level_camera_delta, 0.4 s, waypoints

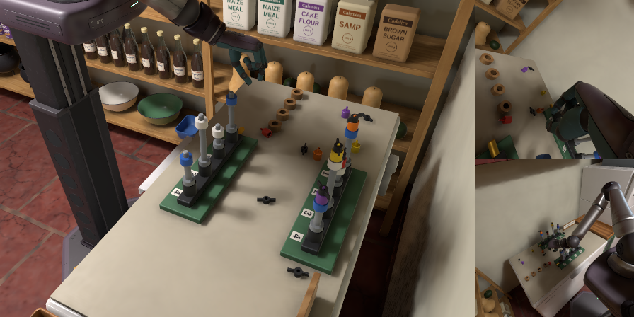R 39 530 908, 27 94 -21, 96 -24 15, 5, tips 15 32 125, 16 61 125, 6 44 74, -10 40 66, -21 39 60. Base. Camera 739, 0 66 75, 100 0 0

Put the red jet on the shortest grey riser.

R526556533476468495501t500500500i500500500m500500500r500500500l500500500 B500500500
